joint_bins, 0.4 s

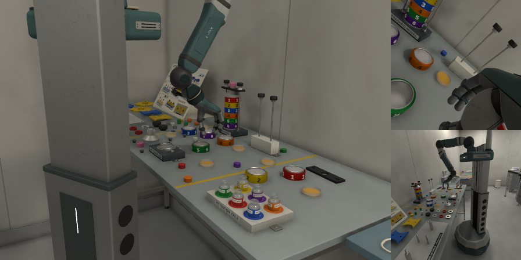R joints 36 81 130 -69 0, 324 -171 101, 2 -2 -100, 81 -58 3, 29, tips 15 25 124, 24 69 125, 6 69 125. Torso joints 980. Base. Camera -742 -731 444, 83 48 -27, 51 -86 1

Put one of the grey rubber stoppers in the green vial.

70 126 125 132 128 77 128 128 128 128 128 128 128 128 128 128 128 128 128
